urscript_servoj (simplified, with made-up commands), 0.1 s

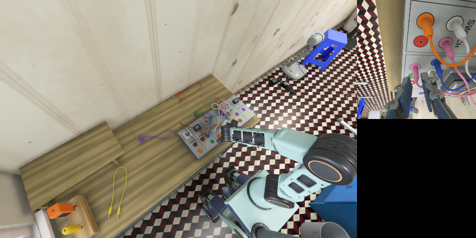R joints -33 8 -27 139 -58 43 121, 378 -133 98, 17 -61 -77, 93 36 -8, 20. Torso joints 309. Base. Camera 248 396 952, 36 -30 -88, -58 -81 4
servoj([-0.5727, 0.1410, -0.4669, 2.4264, -1.0075, 0.7515, 2.1070])
rq_move(218)
set_torso([0.309])
set_base([0.000, 0.000, 0.0000])

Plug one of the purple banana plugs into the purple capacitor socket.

servoj([-0.5681, 0.0115, -0.4379, 2.3193, -0.7829, 0.8941, 1.8888])
